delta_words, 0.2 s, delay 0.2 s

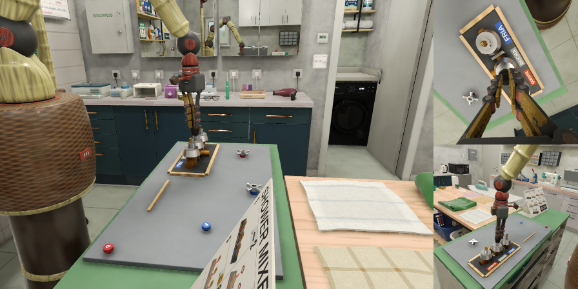R -89 269 1021, 2 100 0, -78 1 62, 13. Base. Camera 1307, -1 33 94, 100 2 0

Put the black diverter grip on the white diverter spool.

R right 4 up 5 away 1 tipleft 1 B500500500
